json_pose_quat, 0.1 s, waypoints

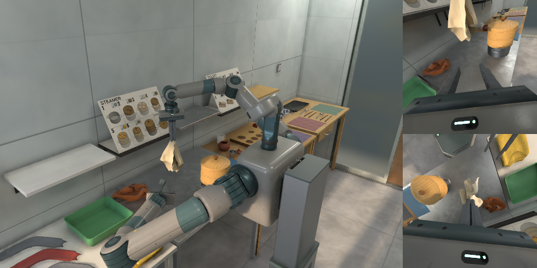R 648 -48 412, -1 -3 -100, 57 82 -3, 2. L 531 124 203, 52 -75 -42, -82 -57 -1, 60. Base. Camera -455 1052 1126, 58 -71 -40, -77 -64 1
{"right": {"position": [0.648, -0.048, 0.412], "rotation": [0.000, -0.296, -0.955, 0.017], "gripper": 0.002}, "left": {"position": [0.531, 0.124, 0.203], "rotation": [0.247, 0.743, -0.395, 0.480], "gripper": 0.060}, "base": [0.000, 0.000, 0.000]}

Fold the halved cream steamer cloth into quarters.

{"right": {"position": [0.651, -0.037, 0.360], "rotation": [0.001, -0.370, -0.929, 0.002], "gripper": 0.000}, "left": {"position": [0.526, 0.115, 0.203], "rotation": [0.250, 0.735, -0.346, 0.526]}, "base": [0.001, -0.001, 0.000]}
